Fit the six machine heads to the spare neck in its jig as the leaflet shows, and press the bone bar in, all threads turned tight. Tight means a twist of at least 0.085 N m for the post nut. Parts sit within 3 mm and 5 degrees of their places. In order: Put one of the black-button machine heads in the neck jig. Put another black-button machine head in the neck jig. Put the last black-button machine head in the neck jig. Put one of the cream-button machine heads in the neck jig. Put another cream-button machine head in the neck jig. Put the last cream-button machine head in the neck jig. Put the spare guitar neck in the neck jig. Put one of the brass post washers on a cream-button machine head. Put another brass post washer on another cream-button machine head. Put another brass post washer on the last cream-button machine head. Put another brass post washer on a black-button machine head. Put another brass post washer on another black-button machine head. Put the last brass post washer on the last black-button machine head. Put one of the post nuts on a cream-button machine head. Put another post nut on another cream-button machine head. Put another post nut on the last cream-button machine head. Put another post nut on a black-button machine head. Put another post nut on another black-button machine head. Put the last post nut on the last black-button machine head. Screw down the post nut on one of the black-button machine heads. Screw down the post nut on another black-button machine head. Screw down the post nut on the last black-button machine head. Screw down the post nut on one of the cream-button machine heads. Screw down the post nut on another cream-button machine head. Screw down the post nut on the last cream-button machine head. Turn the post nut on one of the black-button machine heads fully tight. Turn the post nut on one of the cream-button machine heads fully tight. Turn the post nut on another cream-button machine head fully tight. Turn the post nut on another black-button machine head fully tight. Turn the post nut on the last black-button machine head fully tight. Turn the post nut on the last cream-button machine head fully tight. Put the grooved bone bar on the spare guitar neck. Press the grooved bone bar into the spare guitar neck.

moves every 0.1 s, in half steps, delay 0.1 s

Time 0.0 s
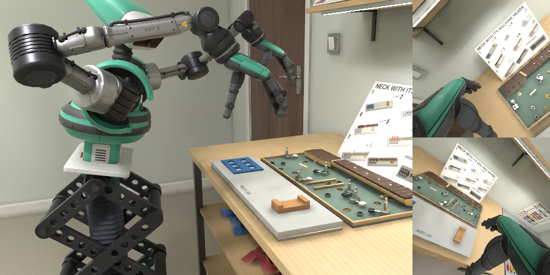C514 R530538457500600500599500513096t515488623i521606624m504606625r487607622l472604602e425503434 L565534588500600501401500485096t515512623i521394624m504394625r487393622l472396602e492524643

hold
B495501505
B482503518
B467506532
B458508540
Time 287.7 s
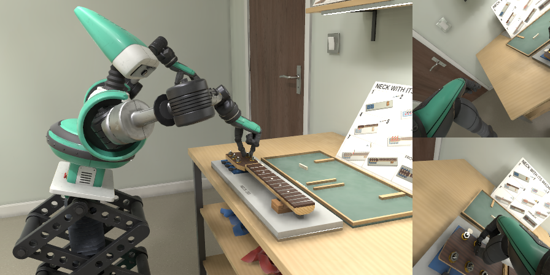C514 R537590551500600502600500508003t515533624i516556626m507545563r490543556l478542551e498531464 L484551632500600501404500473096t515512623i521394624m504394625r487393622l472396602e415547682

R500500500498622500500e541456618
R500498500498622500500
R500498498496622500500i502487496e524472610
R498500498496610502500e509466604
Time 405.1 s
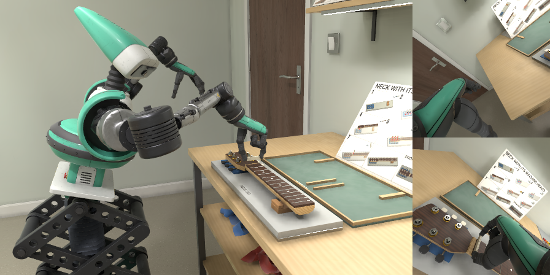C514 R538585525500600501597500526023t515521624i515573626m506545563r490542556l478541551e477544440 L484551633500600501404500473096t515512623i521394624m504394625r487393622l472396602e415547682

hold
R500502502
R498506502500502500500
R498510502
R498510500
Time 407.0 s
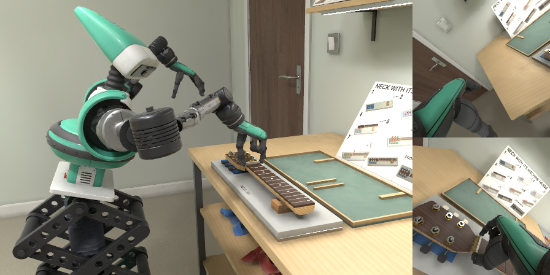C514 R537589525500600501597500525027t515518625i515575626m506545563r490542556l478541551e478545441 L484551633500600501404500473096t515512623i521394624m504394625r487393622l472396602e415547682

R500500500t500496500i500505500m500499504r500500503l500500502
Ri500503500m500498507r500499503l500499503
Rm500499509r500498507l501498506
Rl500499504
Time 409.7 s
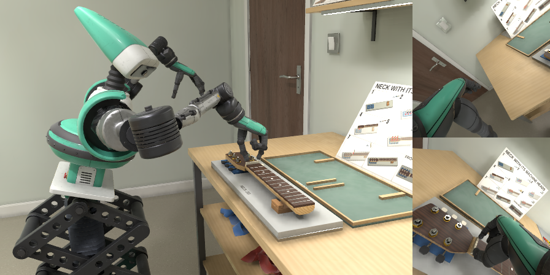C514 R537586525500600501597500525012t515527624i516566625m506543574r490540566l479539560e478544441 L484551633500600501404500473096t515512623i521394624m504394625r487393622l472396602e415547682

R500512500e498496502
R500512500t500501500
R500516500t500506499i500495499m500500499r500500499l500500499
R500520498t501512498i501490498m500500497r500500497l500500497
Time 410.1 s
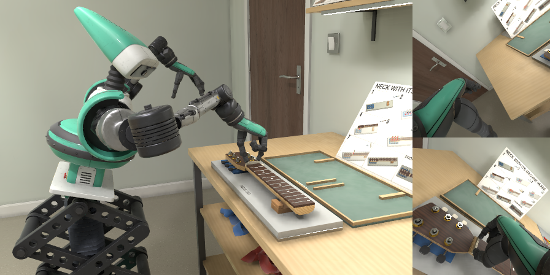C514 R537587525501600501597499525013t515527624i516565625m506543574r490540566l479539560e478544441 L484551633500600501404501473096t515512623i521394624m504394625r487393622l472396602e415547682

R500524498t501515497i501488497l501500497
R500526498m500500497r500500497
R500528498t502512497i501494498m500500497r500500497l501501498
R504526498498500502500t502507498i500502500m500500497l500500498
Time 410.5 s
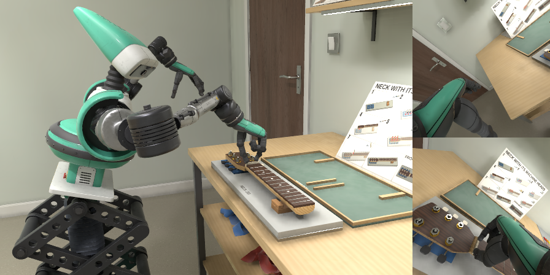C514 R537587525501600501597499525007t514528624i516557623m506543571r491540563l479539557e477544440 L484551633500600501404501473096t515512623i521394624m504394625r487393622l472396602e415547682

Rt502503499i499506502m500500497r499500497l500500498
Rt502502500i499508502m500500497r499500497l500500498
Ri499508503r500501498
Rt502504500i499506503m500501498l500501499
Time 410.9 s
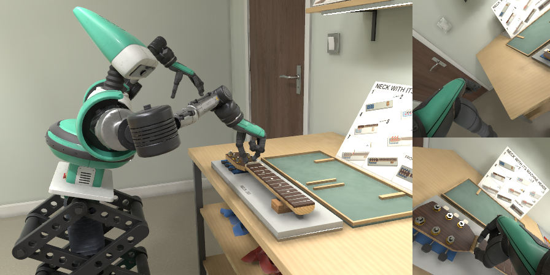C514 R537587525500600501597500525005t514529623i517555622m506543567r490540559l479540554e478544441 L484551633500600501404501473096t515512623i521394624m504394625r487393622l472396602e415548682

R506520499l500501499
R506514499i499507502r499501499
R504506500t502502500i499509502r499501500
R504500500t501495501i498516503m500499503r500500502l501499502
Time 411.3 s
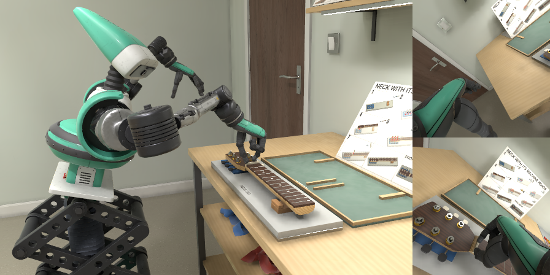C514 R537587525500600501597500525006t514529623i517554622m506544565r490541559l478541553e478544441 L484551633500600501404501473096t515512623i521394624m504394625r487393622l472396602e415548682

R504494500t501487501i498521503m500500505r500499504l500499504
R502490500t501485501i499521503m500500504l500499503
R500492498i499517501m500500502
Ri500506500m500500505r500500502l500500502
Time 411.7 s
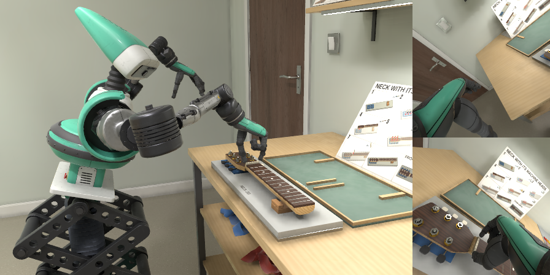C514 R537586525500600501597500525026t515518625i515575625m506544570r490541562l478540556e478544441 L484551633500600501404500473096t515512623i521394624m504394625r487393622l472396602e415548682

R500498500i500501500r500500502
Rr500500502
Ri500499500r500500502l501500502
hold
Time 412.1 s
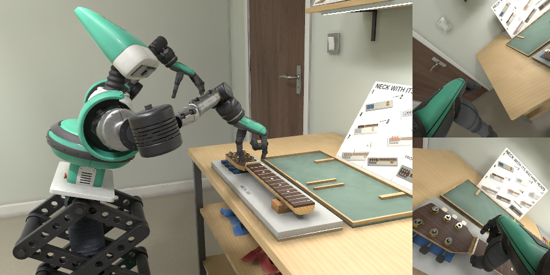C514 R537586525500600501597500525035t515513625i515581626m506544574r490541564l478540558e478543441 L484551633500600501404500473096t515512623i521394624m504394625r487393622l472396602e415548682

hold
Rr500500501
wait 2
R500502500
R500508500
R498512500
R498512500
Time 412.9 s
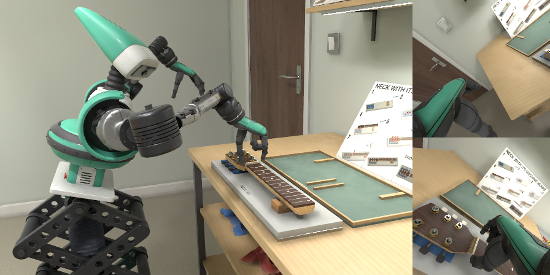C514 R537586525500600501597500525034t515513625i515580626m506544575r490541566l479540559e478543441 L484551632500600501404500473096t515512623i521394624m504394625r487393622l472396602e415548682

R500510498t500505500i500495500
R500508498
R500506500t500505500i500495500
Rt500505500i500495500
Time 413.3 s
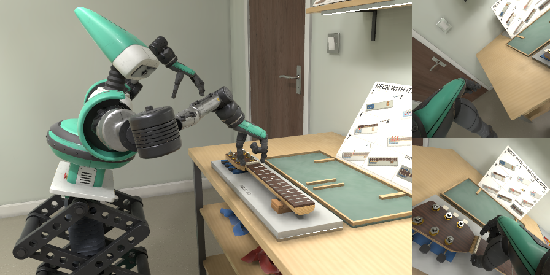C514 R537588525500600501597500525029t515516625i515577626m506544575r490541566l479540559e478544441 L484551633500600501404500473096t515512623i521394624m504394625r487393622l472396602e415548682

Ri500495500
Rt500499500i500494500
Rt500505499i500495499m500500499r500500499
Rt501511498i501490498m500500497r500500497l500500498
Rt501516497i502486497
Rm500500497r500500497l501500497
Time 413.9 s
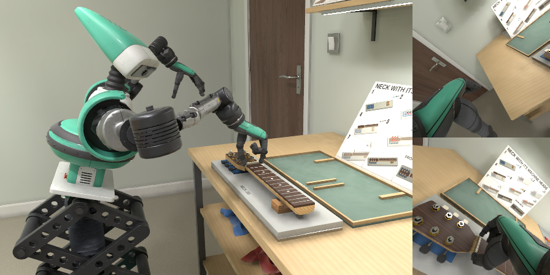C514 R537589525500600501597500525025t515519625i515572625m506544573r490541565l479540559e478544441 L484551633500600501404500473096t515512623i521394624m504394625r487393622l472396602e415548682

R500496500t501516497i502485497m500500497r500500497
R500494500m500500497l501501498
R500492500m500500497r500500497l500500498
hold
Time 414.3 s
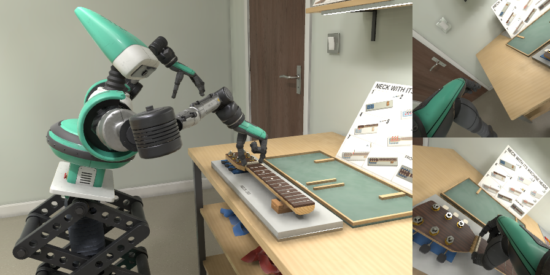C514 R537589525500600501597500525024t515519624i516572626m507544569r490541561l479540556e478544441 L484551632500600501404500473096t515512623i521394624m504394625r487393622l472396602e415548682

Rm500500497r500501497l500500498
R500494500
Rm500500497r500501497l500501498
hold
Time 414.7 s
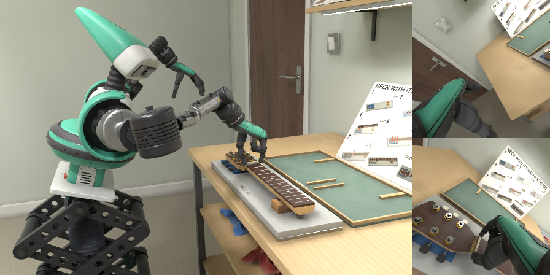C514 R537588525500600501597500525023t515520624i516572626m507544566r490541558l479540553e478544441 L484551632500600501404500473096t515512623i521394624m504394625r487393622l472396602e415548682

Ri500492498m500501498r500501498l500501498
Ri501490497
Rt501511498i501489497
R498500498r499501500
R498496498
R498490498
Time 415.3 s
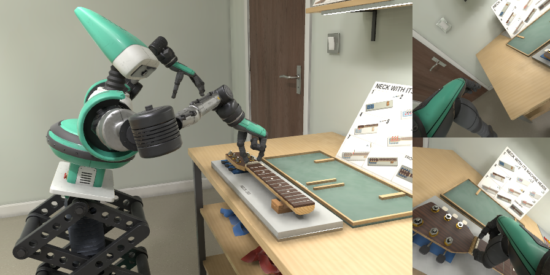C514 R537587525500600501597500525015t515526624i516567625m507545563r490543556l478541551e478544441 L484551633500600501404500473096t515512623i521394624m504394625r487393622l472396602e415548682

R500486500
R500486500
R498492500t500508498i500493498m500500499
hold
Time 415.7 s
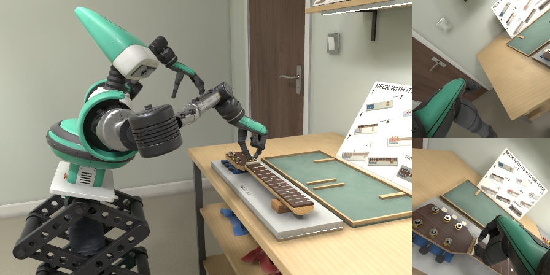C514 R537585525500600501597500525000t516536622i517556622m507545563r490543556l478541551e478543441 L484551632500600501404500473096t515512623i521394624m504394625r487393622l472396602e415547682

Rt499495503i499506504m500499511r501497510l501498509
Rt499495503i499507504
Rt499497503i499504503
Rt500503501i500497501l500500502
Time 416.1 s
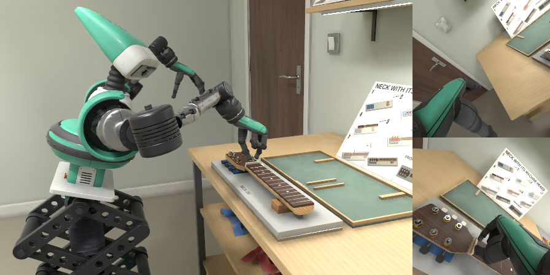C514 R537585525500600501597500525003t515534624i516560625m507544573r491540565l479539559e478543441 L484551632500600501404500473096t515512623i521394624m504394625r487393622l472396602e415548682

Rt500505500i500495500
Rt500506500i501494500
Rt500497500i500503500
R498502500t500489500i499510500
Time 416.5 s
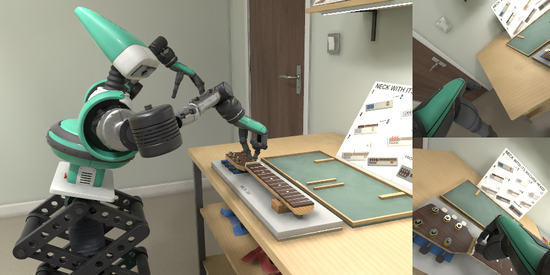C514 R537585525500600501597500525000t515539625i516555626m507544574r491540566l479539560e478543441 L484551633500600501404500473096t515512623i521394624m504394625r487393622l472396602e415548682

Rt500484500i499516500
R498504500t500482500i499518500
Rt500484500i500516500
hold
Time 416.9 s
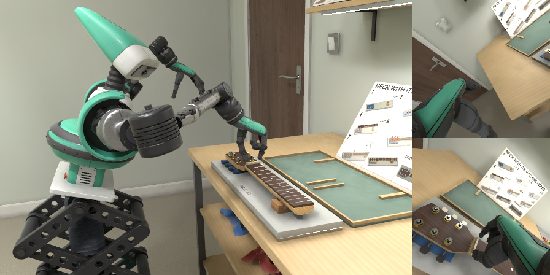C514 R537586525500600501597500525022t515521625i515573626m507544574r491540566l479539560e478544441 L484551633500600501404500473096t515512623i521394624m504394625r487393622l472396602e415548682

R500500500
hold
R500502500
hold
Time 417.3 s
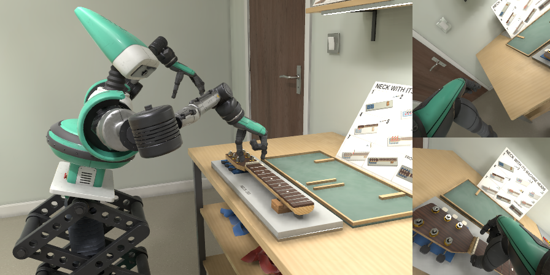C514 R537586525500600501597500525034t515514625i515580626m507544574r491540566l479539560e478544441 L484551633500600501404500473096t515512623i521394624m504394625r487393622l472396602e415548682

hold
R498500500
R498502500
R500506500
R500510500
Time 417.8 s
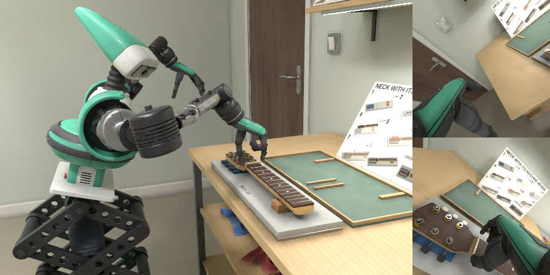C514 R537586525500600501597500525034t515514625i515580626m507544574r491540566l479539560e478544441 L484551633500600501404500473096t515512623i521394624m504394625r487393622l472396602e415548682

R500512500
R500510500t500505500i500497500
R500508498t500507500i500495500
R500506498i500495500
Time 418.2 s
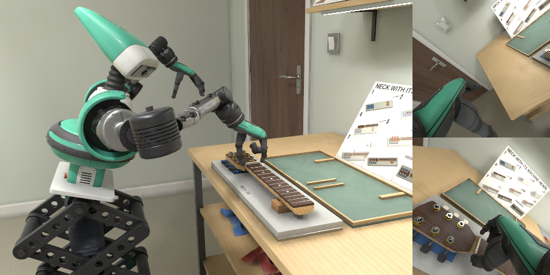C514 R537589525500600501597500525029t515517625i515578626m507544574r491540566l479539560e478545441 L484551633500600501404500473096t515512623i521394624m504394625r487393622l472396602e415548682

R500504500t500505500i500494500
R500502500t500499500i500494500
Rt500500499i500498500
Rt500506499i500494499r500501499l500500499
Rt501513498i501489497m500500497r500500497l500500497
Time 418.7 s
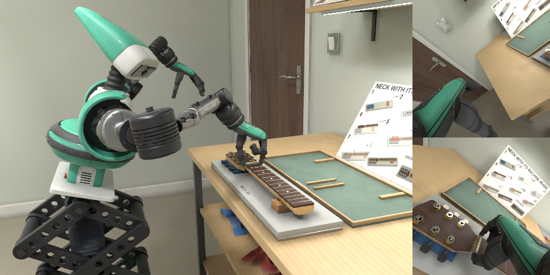C514 R537589525500600501597500525025t515519624i515573626m507544574r491540566l479539559e478545441 L484551633500600501404500473096t515512623i521394624m504394625r487393622l472396602e415548682

Rt501516497i501485496l501500497
Rm500500497r500500497
R500498500t501515497i502485497m500500497r500500497l501501497
Rm500500497
R500496500m500500497r499500497l500500498
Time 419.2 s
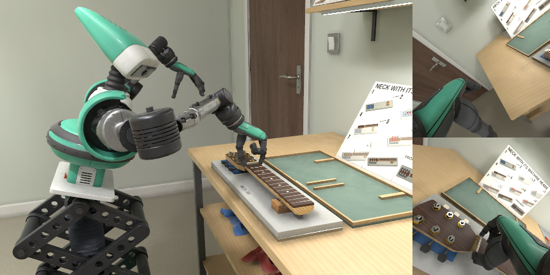C514 R537589525500600501597500525023t515520624i515573625m507544570r491540562l479540556e478545441 L484551633500600501404500473096t515512623i521394624m504394625r487393622l472396602e415548682

R500494500m500500497r499500497l500500498
hold
Rm500500497r500501498l500501498
hold
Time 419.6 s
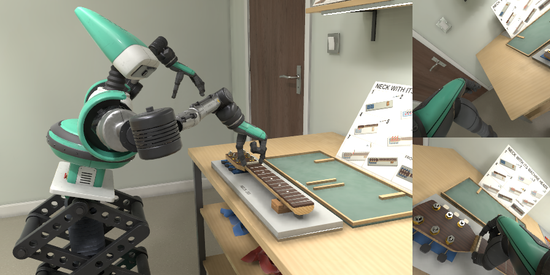C514 R537589525500600501597500525024t515520624i516573625m507544566r490540559l479540553e478545441 L484551632500600501404500473096t515512623i521394624m504394625r487393622l472396602e415548682

Rm500500497r500501498l500501498
hold
hold
Rm500501499r500502499
R498500500t501511498i501490498r500501500
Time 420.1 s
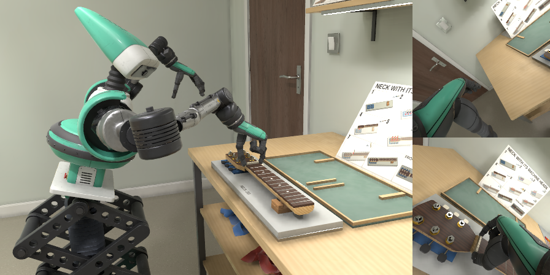C514 R537589525500600501597500525024t515520624i516573625m507544563r490541556l478541551e478545441 L484551632500600501404500473096t515512623i521394624m504394625r487393622l472396602e415548682

Rt500503500i500497500m500500501
R500500500t500499500i500501500m500499501r500499500
R500500500t500498500i500501500r500499500
Rt500498500i500502500
Rt500498500i500502500
Rt500495500i500506500m500500502r500499502l500499501
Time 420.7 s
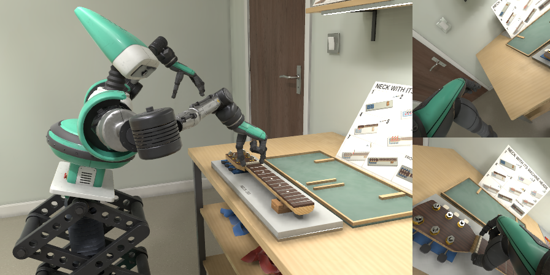C514 R537589525500600501597500525027t515517624i515575626m507544563r490541556l478541551e478545441 L484551633500600501404500473096t515512623i521394624m504394625r487393622l472396602e415548682

Rt500495500i500506500m500499506r500501504l500499503
Rm500499507r500499505l501498504
Rm500500506l501499505
R500496500m500500505r500500502
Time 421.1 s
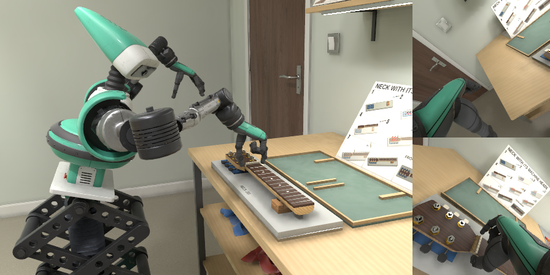C514 R537589525500600501597500525035t515512624i515581626m507543570r490540561l479539555e478545441 L484551633500600501404500473096t515512623i521394624m504394625r487393622l472396602e415548682

R498486500r500500502l500500503
R498470500r500500502
R496444500r500500502l500500502
R492418501r500500502
